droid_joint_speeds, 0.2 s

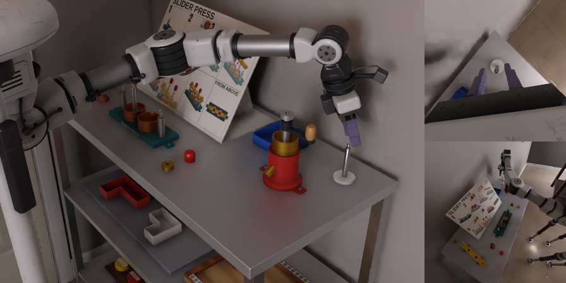R joints 16 101 85 60 91 83 -28, 724 -526 117, 19 -25 -95, -76 -65 1, 40. Torso joints 596. Base. Camera -301 -924 745, 68 52 -52, 61 -79 -1

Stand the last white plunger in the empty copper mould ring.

[-0.10, -0.15, 0.09, 0.21, 0.09, -0.16, -0.10, 0.64, 0.000, 0.000, 0.000, 0.00]
